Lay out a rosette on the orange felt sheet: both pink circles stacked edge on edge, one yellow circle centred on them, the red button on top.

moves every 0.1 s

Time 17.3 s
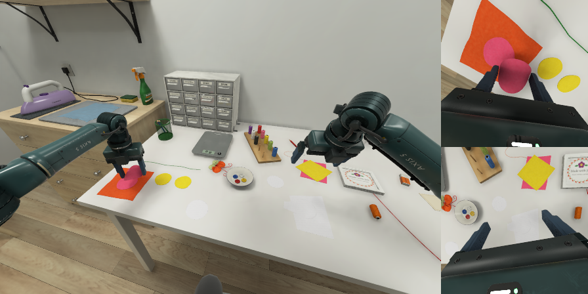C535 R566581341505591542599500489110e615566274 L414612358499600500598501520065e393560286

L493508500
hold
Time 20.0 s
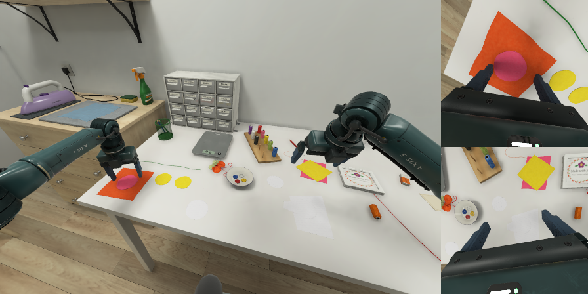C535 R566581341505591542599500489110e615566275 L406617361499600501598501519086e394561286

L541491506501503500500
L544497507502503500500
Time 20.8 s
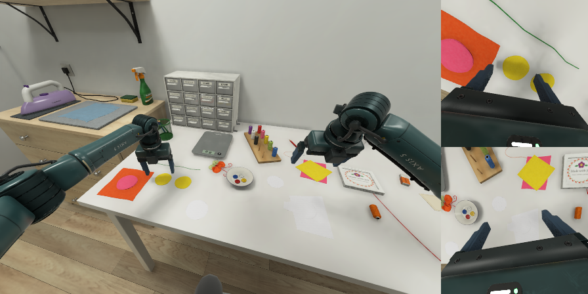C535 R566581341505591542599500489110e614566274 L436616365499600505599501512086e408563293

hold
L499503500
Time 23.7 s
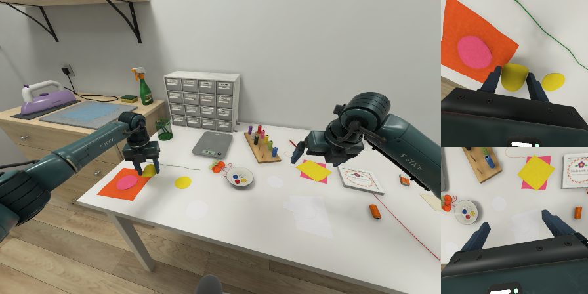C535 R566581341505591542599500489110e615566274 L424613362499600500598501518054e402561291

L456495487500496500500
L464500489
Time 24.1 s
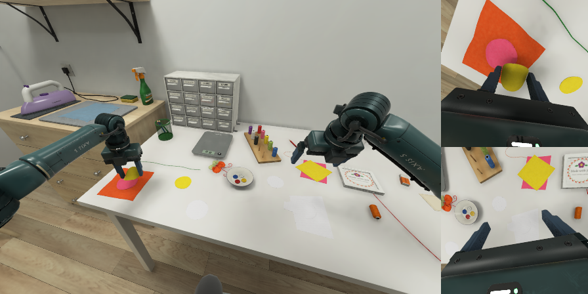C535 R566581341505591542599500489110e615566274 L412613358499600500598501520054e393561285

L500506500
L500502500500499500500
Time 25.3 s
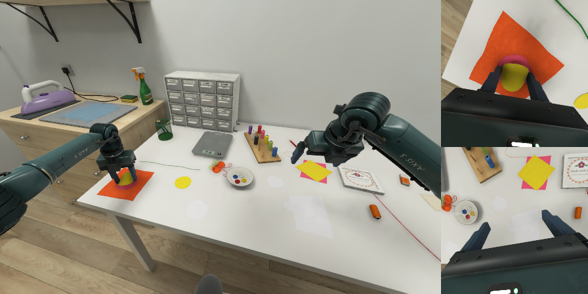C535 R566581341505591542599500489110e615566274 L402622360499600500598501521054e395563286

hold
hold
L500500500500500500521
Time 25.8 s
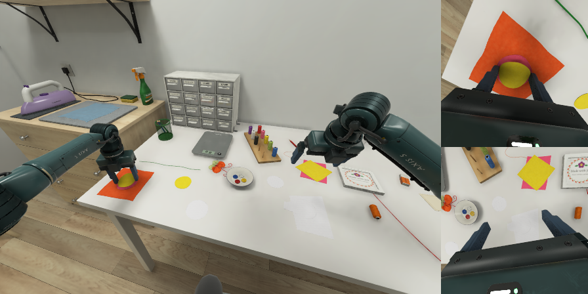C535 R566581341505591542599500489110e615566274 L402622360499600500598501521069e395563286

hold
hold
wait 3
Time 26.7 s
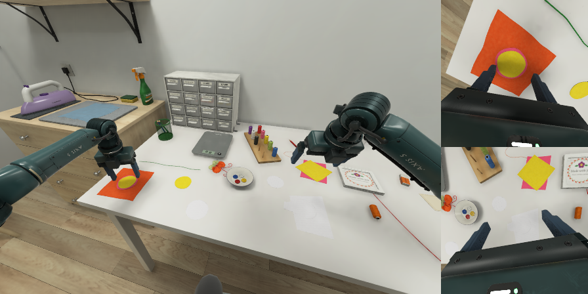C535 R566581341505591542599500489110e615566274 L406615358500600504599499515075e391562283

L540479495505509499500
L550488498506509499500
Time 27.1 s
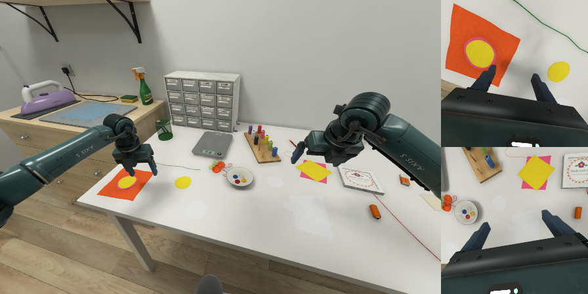C535 R566581341505591542599500489110e615566274 L427611358503599513600497501075e391562283

L556500501507510499500
L556500501507510499500
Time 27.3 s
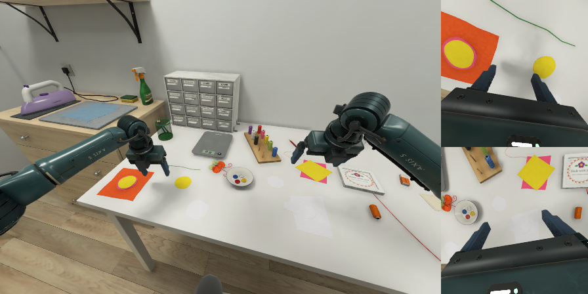C535 R566581341505591542599500489110e615566274 L439611358504598518600497494075e394563285

L557500501507510498500
L557500501507510498500
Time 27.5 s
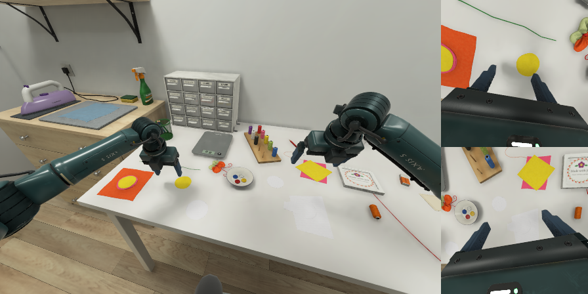C535 R566581341505591542599500489110e615566274 L448611358506598521599496488075e398565288

L557500501507510498500
L557500501507510499500
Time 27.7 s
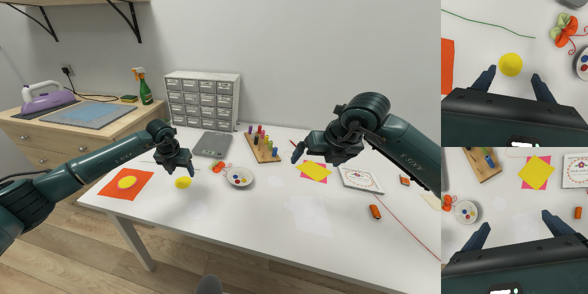C535 R566581341505591542599500489110e615566274 L463611358510596526598496479075e403566290

L557500501506510499500
L556499501506510498500
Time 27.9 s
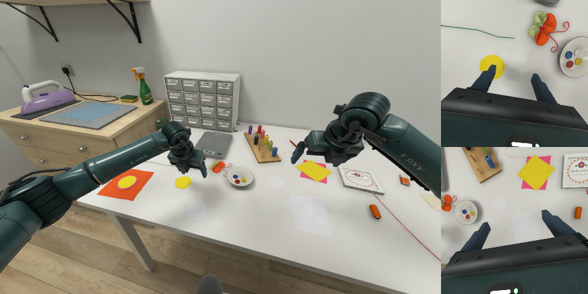C535 R566581341505591542599500489110e615566274 L475611359512595529596497472075e409566293

L556499501507510498500
L556500500507510499500
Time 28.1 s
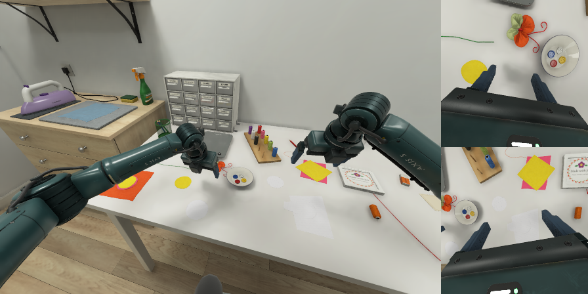C535 R566581341505591542599500489110e615566274 L483611359515594532594497466075e416567295

L556499501507510499500
L555499501507510498500
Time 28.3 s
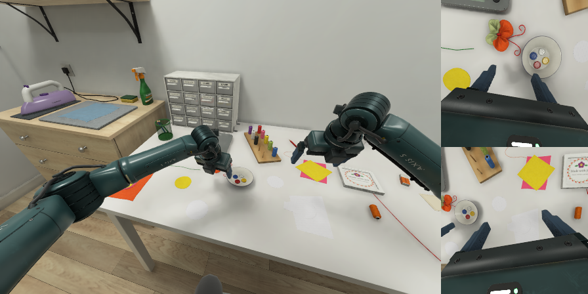C535 R566581341505591542599500489110e615566274 L498610359519591536591499458075e423567297

L549500500506509498500
L541500500505507499500
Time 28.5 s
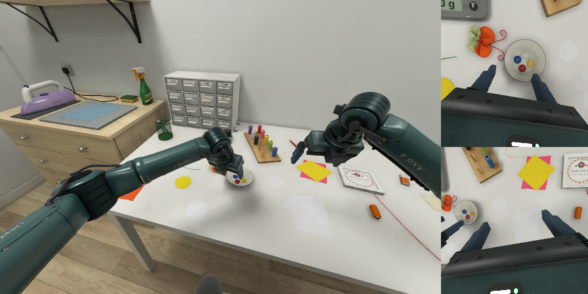C535 R566581341505591542599500489110e615566274 L506610359521590538588499453075e430567299

L529502500504505499500
L513506500
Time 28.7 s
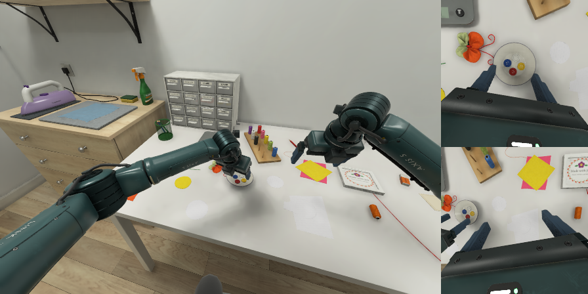C535 R566581341505591542599500489110e614566274 L513611359524588540586500449075e435567299

L503508500
hold
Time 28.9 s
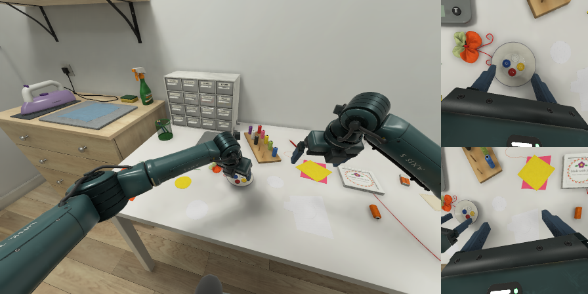C535 R566581341505591542599500489110e615566274 L513613359524588540586500449075e436568299

hold
hold
L499504502500500500460
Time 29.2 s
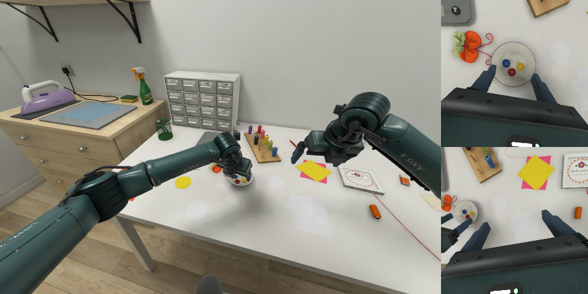C535 R566581341505591542599500489110e615566274 L513613359524588540586500449075e436568299

L500509504500500500460
L500512504500500500460
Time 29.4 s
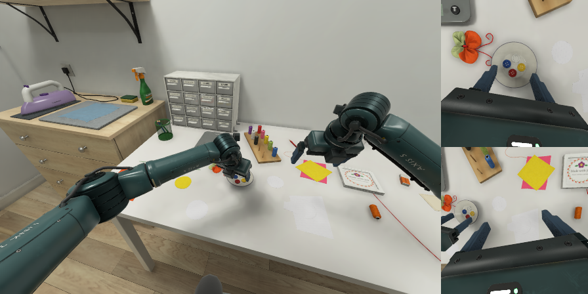C535 R566581341505591542599500489110e615566274 L513614360524588540586500449066e436569299

L500512503500500500461
L500512502
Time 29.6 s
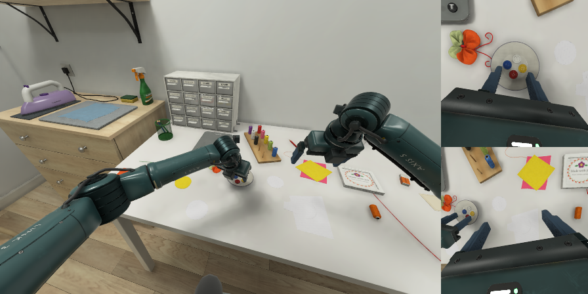C535 R566581341505591542599500489110e615566274 L513617361524588540586500449048e437570298

L500513501
L500512501
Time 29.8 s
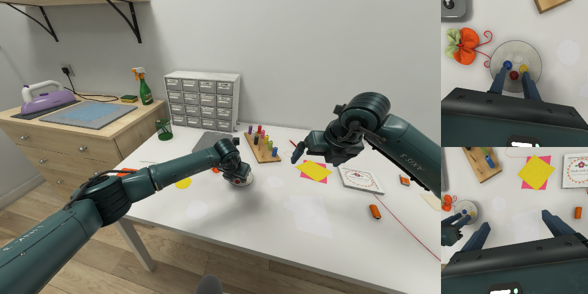C535 R566581341505591542599500489110e615566274 L513619361524588540586500449030e437571298

L501510501
L500506500
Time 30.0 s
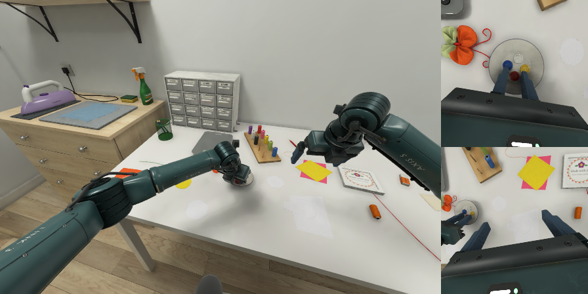C535 R566581341505591542599500489110e615566274 L514621361524588540586500449027e438572297

hold
hold
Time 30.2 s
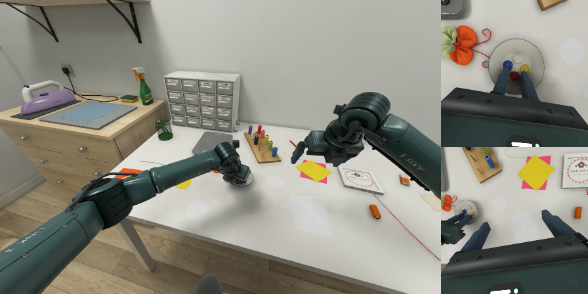C535 R566581341505591542599500489110e615566274 L514621361524588541586500449027e438572297

L500502499499500500473
L500500499
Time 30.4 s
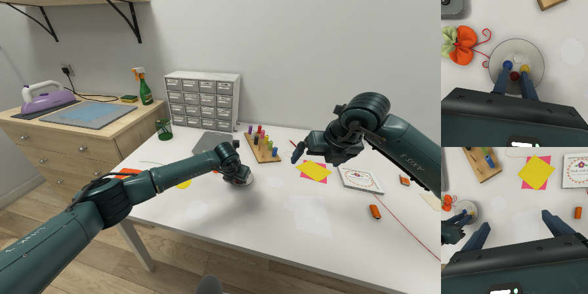C535 R566581341505591542599500489110e615566274 L513621361524588541586500449023e438572298

hold
L500498500
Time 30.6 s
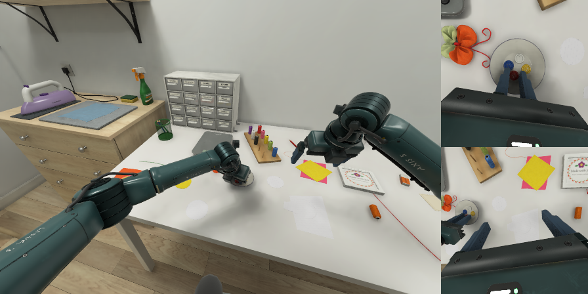C535 R566581341505591542599500489110e615566274 L513621361524588540586500449020e438572297

L500489500
L497478500500499500500
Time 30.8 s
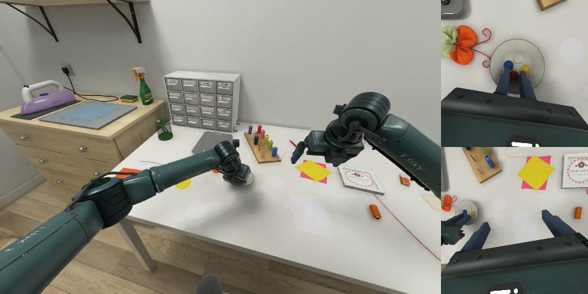C535 R566581341505591542599500489110e615566274 L513620361524588540586500449020e437571298

L486470500500497500500
L473469500500496500500
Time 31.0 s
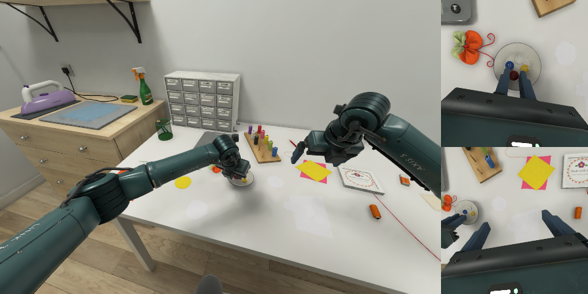C535 R566581341505591542599500489110e614566274 L511614361523588541587500451020e435569299

L458476500499494501500
L448485500499494501500
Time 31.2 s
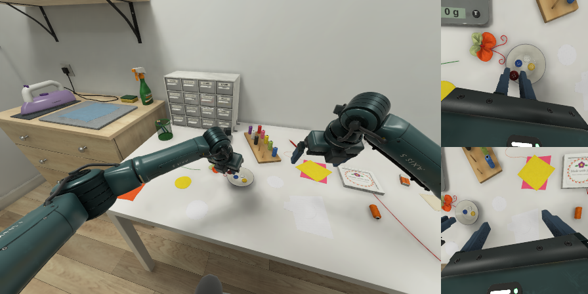C535 R566581341505591542599500489110e615566274 L506609361522588541588500453020e428566298

L442491499499493500500
L441494499500493500500
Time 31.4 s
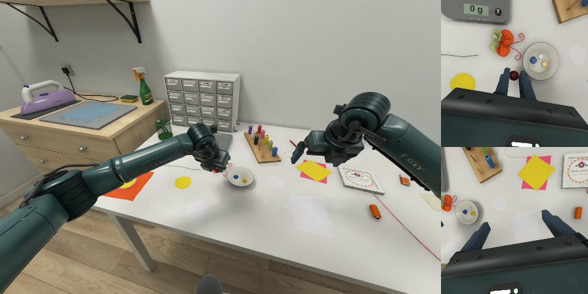C535 R566581341505591542599500489110e615566274 L494606361520589542590500457020e418566296

L441496499500493500500
L441498499499494501500
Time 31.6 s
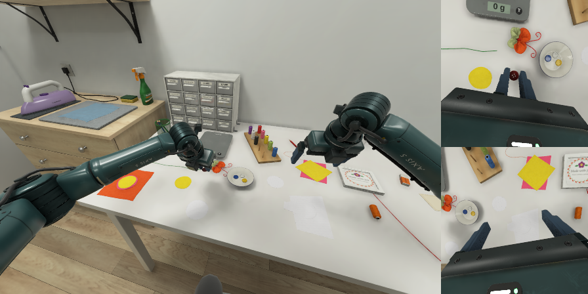C535 R566581341505591542599500489110e615566274 L479605360517589543593500463020e409566293

L441498499499494501500
L441499500499493500500
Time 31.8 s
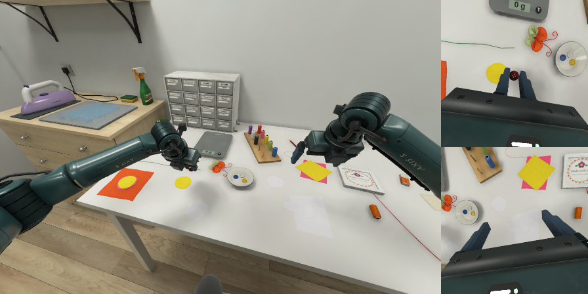C535 R566581341505591542599500489110e615566274 L467605360515589543594500467020e401565289

L442501500500493500500
L441503499500493500500
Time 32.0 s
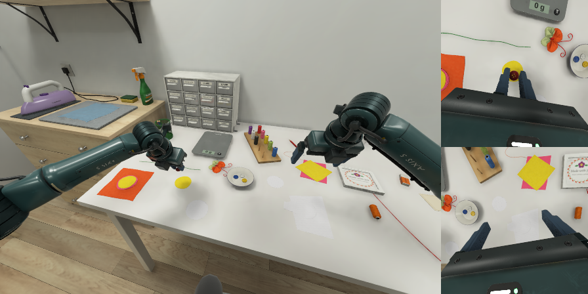C535 R566581341505591542599500489110e615566274 L454605360513589544596500472020e393565284

L441505499500494501500
L441505499499494500500
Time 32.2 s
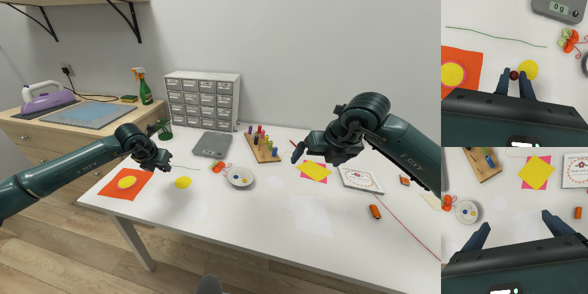C535 R566581341505591542599500489110e615566274 L445605359511589544597500476020e387564279

L442507499499493500500
L443508499500493500500
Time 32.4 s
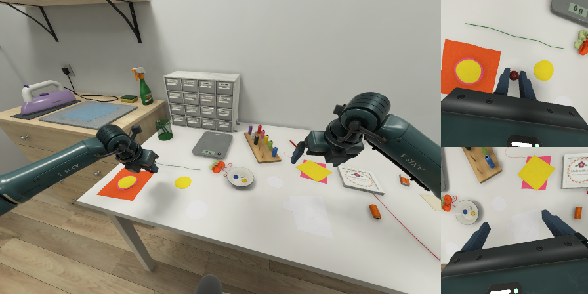C535 R566581341505591542599500489110e615566274 L430607359509589544598499481020e382564273

L443509499500493501500
L445509499500494501500
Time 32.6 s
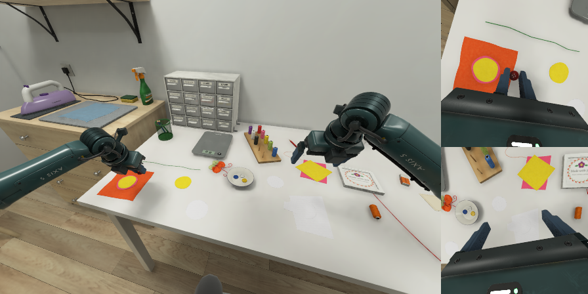C535 R566581341505591542599500489110e615566274 L418609359506589544599500486020e378563269

L452508499500495500500
L462507499500496500500
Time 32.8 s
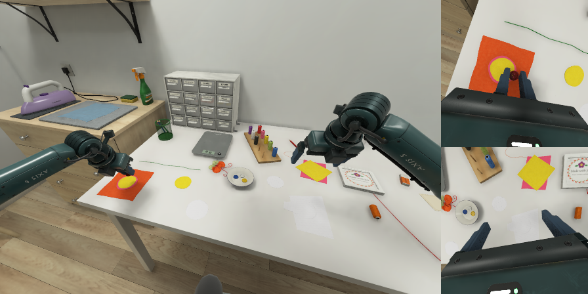C535 R566581341505591542599500489110e615566274 L408610359505589545599500490020e376563265

L478509500500497500500
L493509500
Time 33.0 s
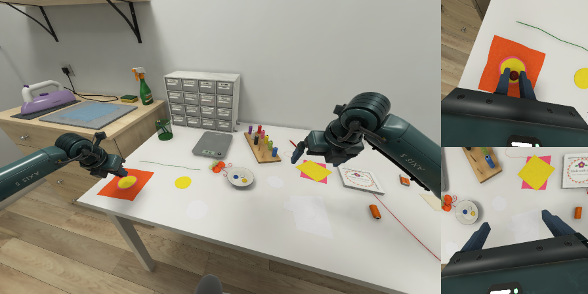C535 R566581341505591542599500489110e615566274 L402612359504589545600500492020e375563263

L500506500
hold
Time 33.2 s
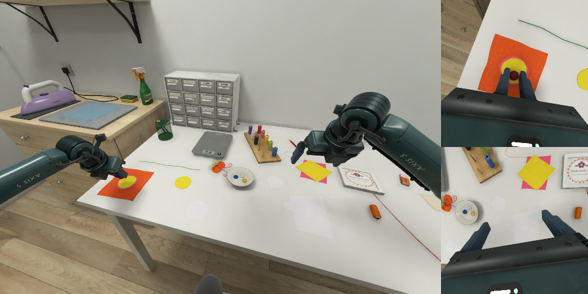C535 R566581341505591542599500489110e615566274 L402614359504589545600500492020e375563263

hold
L501507503
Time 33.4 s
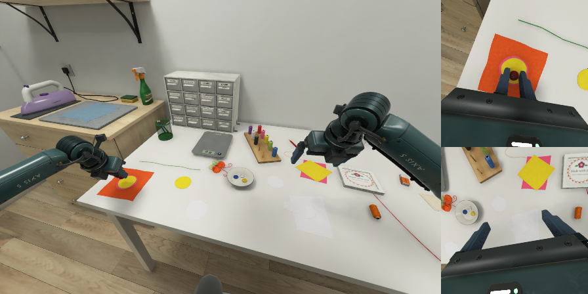C535 R566581341505591542599500489110e615566274 L402614359504589545600500492020e375563263

L502513506
L502515506
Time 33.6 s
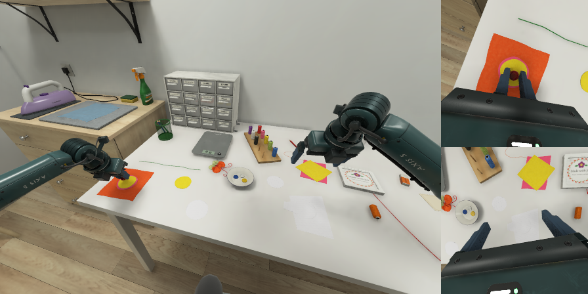C535 R566581341505591542599500489110e615566274 L402617360504589544600500492020e376564264

L502512504
L501510501
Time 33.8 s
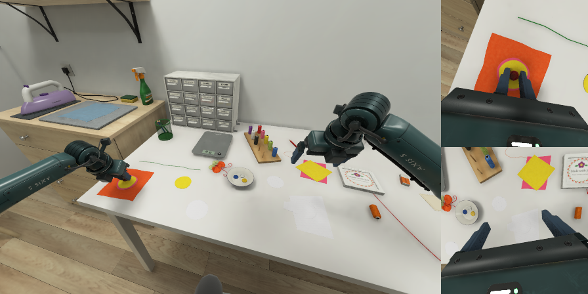C535 R566581341505591542599500489110e615566274 L402619361504589545600500492020e376565265

L500509500
L500505500
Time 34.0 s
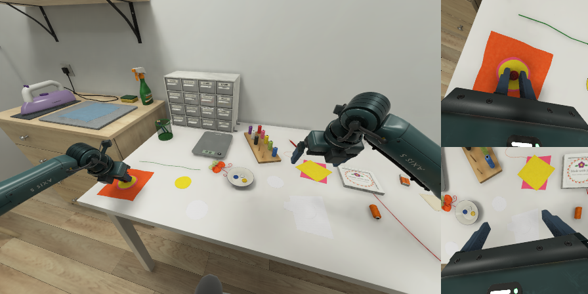C535 R566581341505591542599500489110e615566274 L402621361504589545600500492020e377566265

hold
hold
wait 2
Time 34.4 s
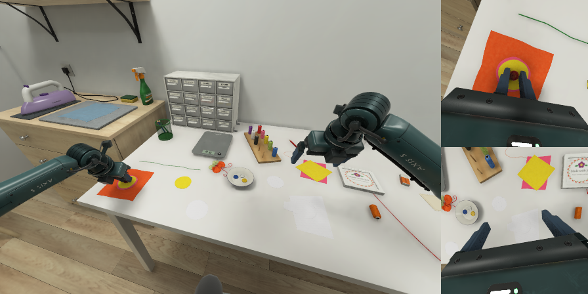C535 R566581341505591542599500489110e615566274 L403621361504589545600500492020e377566265

L500500500500500500516
hold
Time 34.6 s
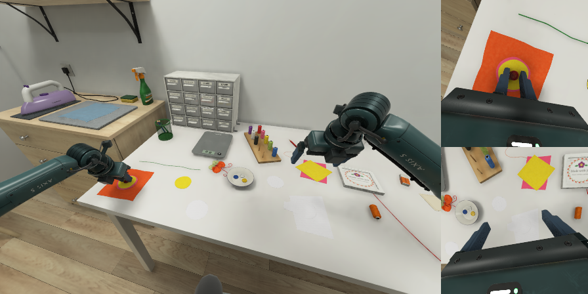C535 R566581341505591542599500489110e615566274 L403621361504589545600500492026e377566265

hold
hold
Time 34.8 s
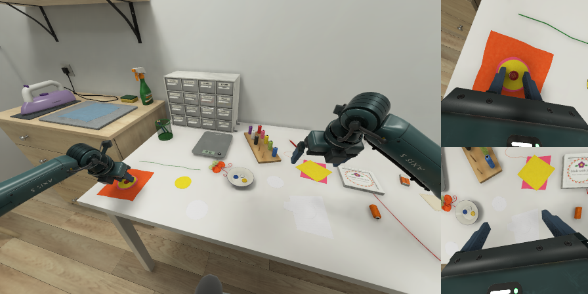C535 R566581341505591542599500489110e615566274 L403621361504589545600500492036e377566265

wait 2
L499494500499498500500
L497484498499494500500
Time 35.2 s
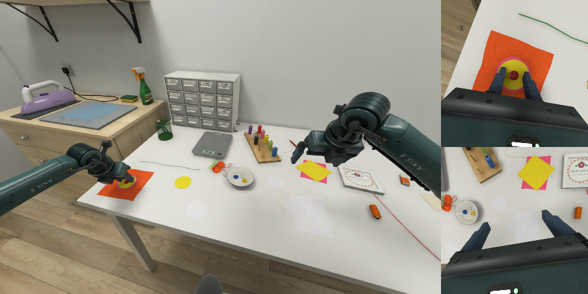C535 R566581341505591542599500489110e615566274 L403621361503589544600500492036e377566265

L493473495499489500500
L486467491499486500500
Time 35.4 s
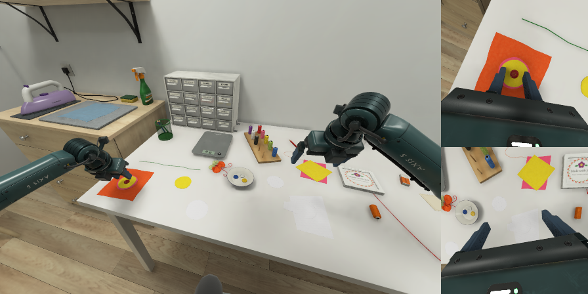C535 R566581341505591542599500489110e615566274 L402617360501590544600500498036e376564265

L480466487499484500500
L476469482498483500500
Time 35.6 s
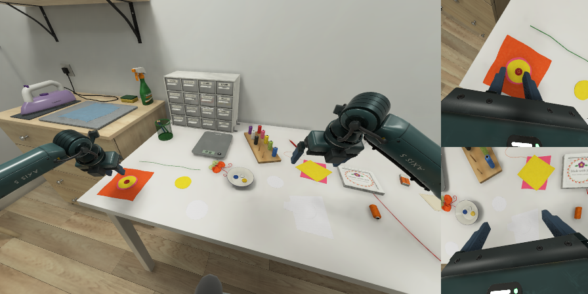C535 R566581341505591542599500489110e615566274 L397608357495590543599500512036e374561263

L472471478498482500500
L470474477498482500500
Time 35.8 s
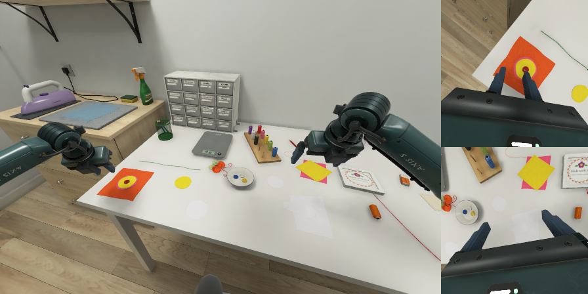C535 R566581341505591542599500489110e615566274 L392602353490591541597500524036e371558260

L471477478499484500500
L475481481499486500500
